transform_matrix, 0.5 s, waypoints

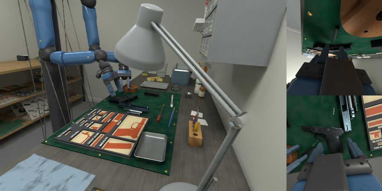R 484 -174 67, 45 -3 -89, -7 -100 0, 80. L 485 -45 57, 29 -56 -78, 90 43 3, 34. Base. Camera 852 -989 374, -23 91 -34, 96 26 5
right matrix: 0.890 -0.069 0.451 0.484 -0.061 -0.998 -0.034 -0.174 0.452 0.003 -0.892 0.067; gripper: 0.080
left matrix: -0.320 0.902 0.289 0.485 0.708 0.431 -0.560 -0.045 -0.630 0.025 -0.776 0.057; gripper: 0.034
base: 0.000 0.000 0.000

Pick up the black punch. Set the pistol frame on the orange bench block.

right matrix: 0.891 -0.061 0.451 0.485 -0.053 -0.998 -0.030 -0.175 0.452 0.003 -0.892 0.021
left matrix: -0.363 0.881 0.304 0.485 0.676 0.473 -0.565 -0.047 -0.641 0.001 -0.767 0.019
